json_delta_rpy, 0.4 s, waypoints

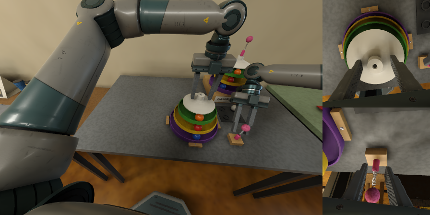R 496 -251 910, -64 3 -77, -5 -100 0, 38. L 536 -51 1037, 0 1 -100, 16 -99 -1, 62. Camera 136 19 1324, 69 19 -69, 26 -97 0

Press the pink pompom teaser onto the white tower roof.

{"right": {"position": {"x": -14.9, "y": 1.3, "z": -17.3}, "rotation": {"roll": 0.1, "pitch": 0.0, "yaw": 0.0}}, "left": {"position": {"x": -0.9, "y": 5.3, "z": 37.4}, "rotation": {"roll": 0.0, "pitch": 0.1, "yaw": 0.0}, "grip": 0.80}}
